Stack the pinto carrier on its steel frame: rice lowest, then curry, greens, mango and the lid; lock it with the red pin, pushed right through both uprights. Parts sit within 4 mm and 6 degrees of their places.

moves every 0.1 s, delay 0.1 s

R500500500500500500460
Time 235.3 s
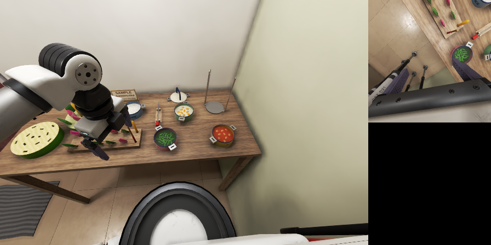C549 R451587311495600503528499596110e421543226

R498501503500501501460
R495502508501503502460
R489503518502506504460
R483505528503509507460
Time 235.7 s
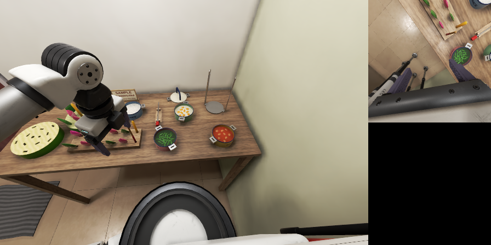C549 R449587314492600504532499595080e420543229

R478507535504512509464
R476509539505514510500
R475509541505514510500
R475510542506514509500
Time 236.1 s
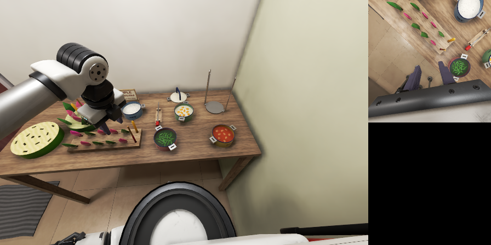C549 R439591330480597513549499587044e417544239

R476513541507514509500
R477516540507514509500
R478519539507514509500
R480522538508515509500
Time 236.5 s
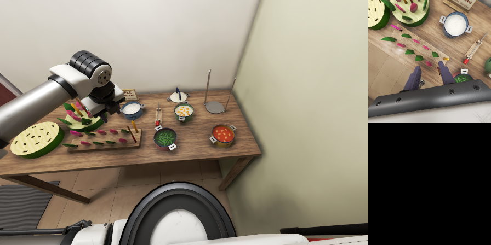C549 R429597347472592526566499575044e414549247

R481524538509515508500
R482525537509514507500
R482525537509514507500
R483525537509515507500
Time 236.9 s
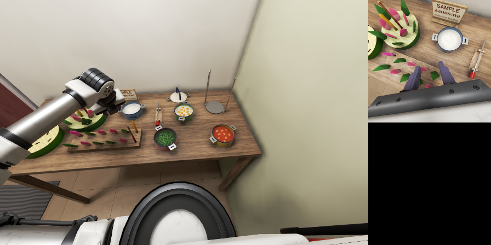C549 R421608363470585543580499559044e412558251

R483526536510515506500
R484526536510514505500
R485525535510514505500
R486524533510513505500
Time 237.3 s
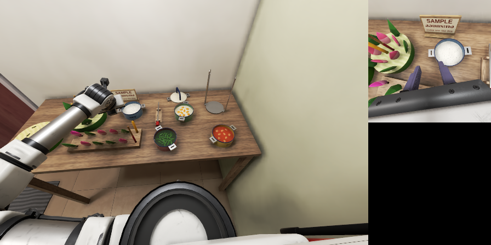C549 R414619378474576560591499541044e410571254

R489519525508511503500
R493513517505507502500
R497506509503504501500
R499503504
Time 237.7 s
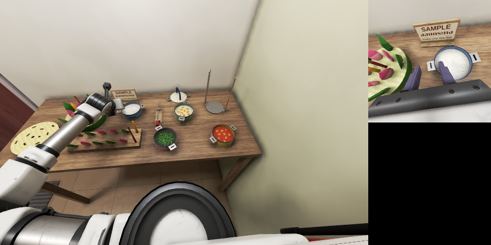C549 R411625386478570568595500530044e410578256

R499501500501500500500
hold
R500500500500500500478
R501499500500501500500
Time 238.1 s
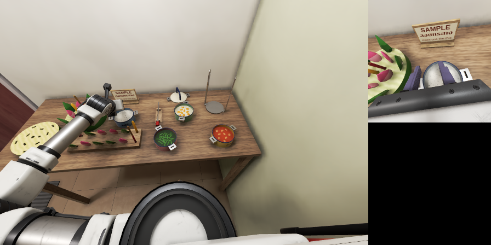C549 R410625387478569569595500530044e410578256

R503498499499503499500
R506497496497507499500
R509497494495511499500
R511497492494514499500
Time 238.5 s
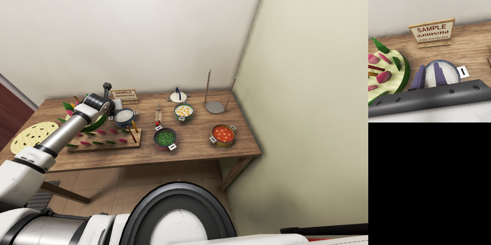C549 R413624385486572568598500521022e410575255

R513497490494515499500
R514497490494516499500
R514498490493517499500
R514499489493517500500
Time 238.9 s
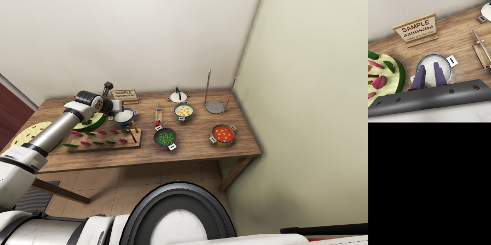C549 R419623381502578562600499497022e410572254

R514501489493516500500
R513503488493516501500
R513504489494516501500
R513505489494516502500
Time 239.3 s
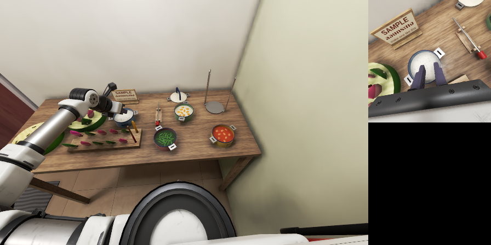C549 R424624376515584553597499474022e410572254

R512506490494515502500
R509505492495512502500
R506504494497508501500
R503502497
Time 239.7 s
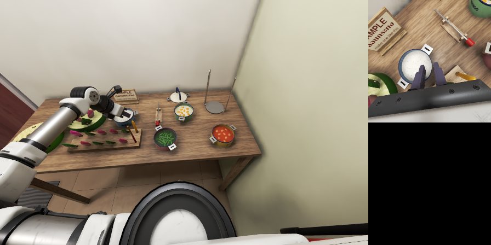C549 R429626373521587544590500457022e410572256

R501501499499501500500
hold
hold
R501506503
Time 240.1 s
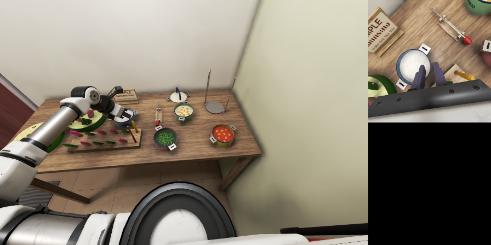C549 R429626372522588543590499456022e410572256

R502512505500500501500
R503519507
R504522507
R503518506
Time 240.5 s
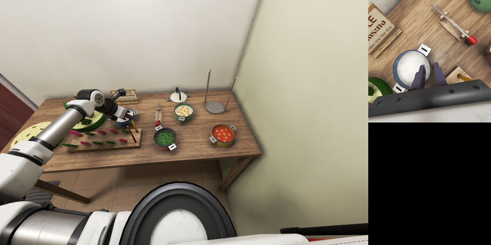C549 R430633375521588542590500456022e410575259

R501511503
R500506501
hold
hold
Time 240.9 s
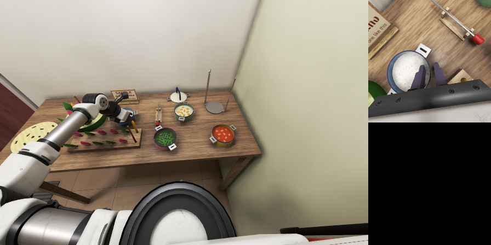C549 R430636376521588543590500456022e410577260

R500500500500500500478
hold
hold
hold
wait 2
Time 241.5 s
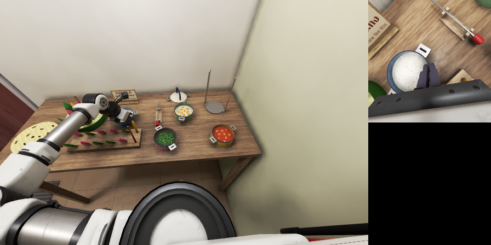C549 R430636376521588543590500456004e410577260

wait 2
R500495500
R501488501
R506477502500502500500
R514469503500504500500
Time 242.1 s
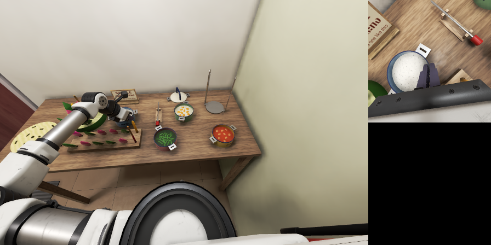C549 R431633376521588542590499456004e410574261

R528466505501506501500
R541469505501509501500
R549473504500510500500
R551477501500511500500
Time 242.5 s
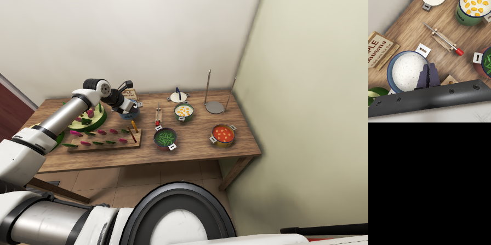C549 R444619378525588540585500447004e411567266

R551479499500511500500
R552479499500511500500
R553480499500511500500
R553480499501511500500
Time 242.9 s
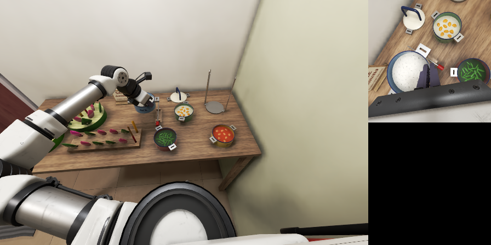C549 R466610378531588535575500434004e413562275

R553480499501511500500
R553480499500511500500
R552481499500510500500
R552480499500510500500
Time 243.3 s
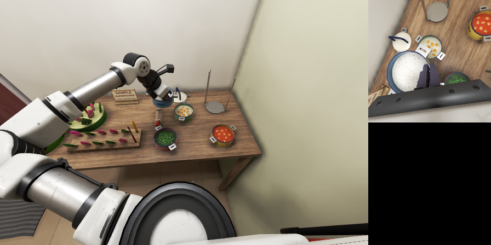C549 R489602378536588530563500422004e418557286

R552480498500511500500
R552480499501511499500
R552480499501511499500
R552480499500511500500
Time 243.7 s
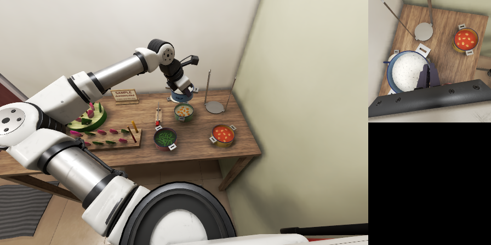C549 R511594377541588524550500414004e426552300

R553480500500511500500
R552481502501510500500
R546483503501509500500
R538485503501508500500
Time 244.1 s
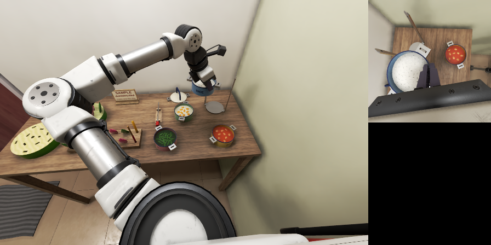C549 R534586378544588517536500407004e439548314

R527489503500505500500
R516493503500503500500
R507497501
R502499500
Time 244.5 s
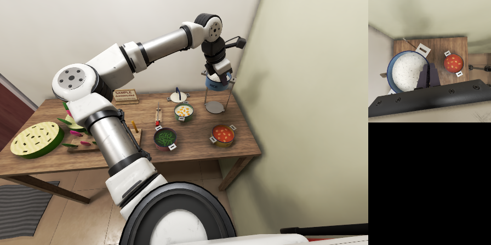C549 R544582379545588514529500404004e445547319

R500499500501500499500
hold
hold
R501500506
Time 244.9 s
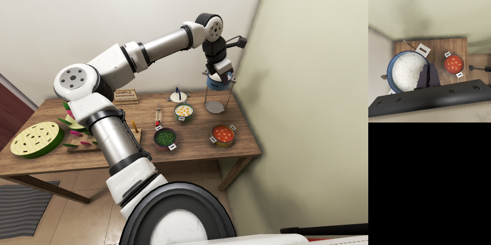C549 R544582379546588514529500404004e444547319

R502501513
R504502524499500501500
R506502532
R510502530500501500500
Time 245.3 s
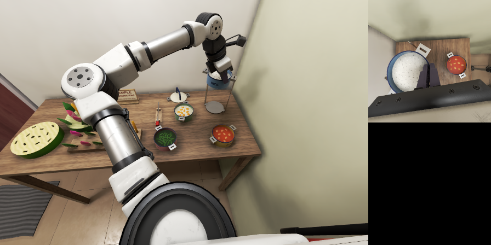C549 R545583387545588513529499404004e450548324

R513502523
R513503514500500500500
R511505506
R506506502
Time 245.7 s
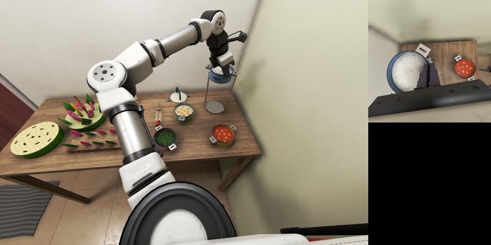C549 R550584395545588512528498404004e457550329

R502507500
R500508500
R499508500
R500506500
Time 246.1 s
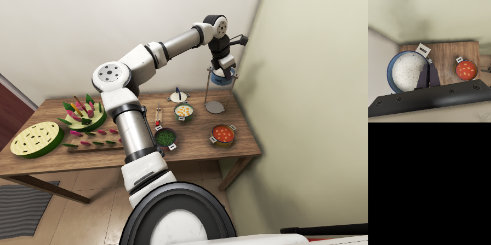C549 R551588396545588512528499404004e457551330

R500505500
R500503500
hold
hold
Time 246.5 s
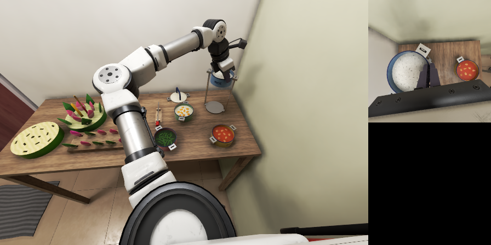C549 R551590395545588512528499404004e457552330

R500506500
R500515500
R499524500
R499528500501502500500
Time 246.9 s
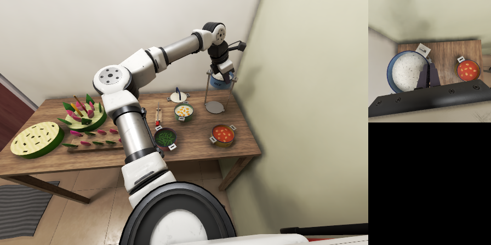C549 R551594396545588512528499404004e456555330

R498524499500505500500
R496517499500508500500
R495515498500511500500
R493515499500514500500
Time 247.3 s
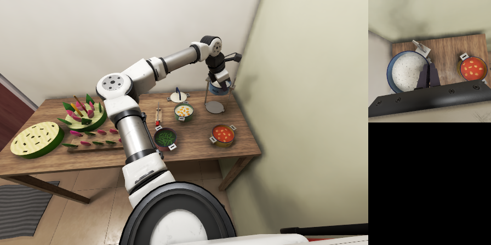C549 R550603395546588508520499402004e455561331

R493516499500516500500
R493516499500516500500
R493516499500516500500
R493516500500516501500
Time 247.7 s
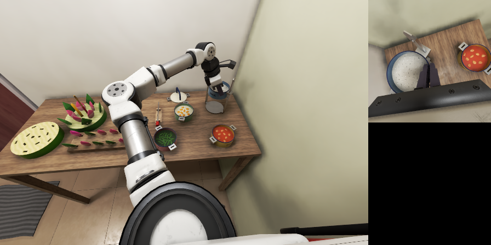C549 R547610395547588497497499400004e456568332

R493516501501515501500
R494516501500515500500
R493516501500516500500
R494516501500516500500
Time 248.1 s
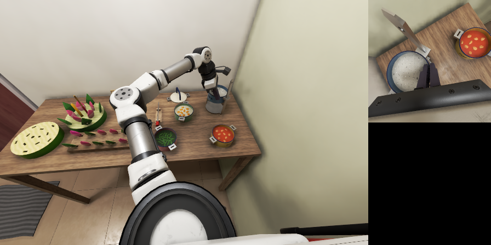C549 R544617395545588487475499403004e459573334

R493516502500515500500
R494515503500515500500
R494516503501515500500
R494516503501515500500
